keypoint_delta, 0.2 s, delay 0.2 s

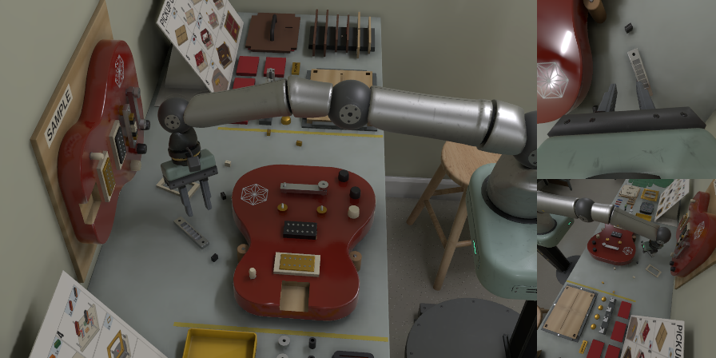R -179 1156 1078, 14 95 -29, -90 0 -44, 34. Base. Camera 1207, -1 70 71, 100 2 0

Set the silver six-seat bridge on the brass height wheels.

R498502432460513580477513556 B500500500
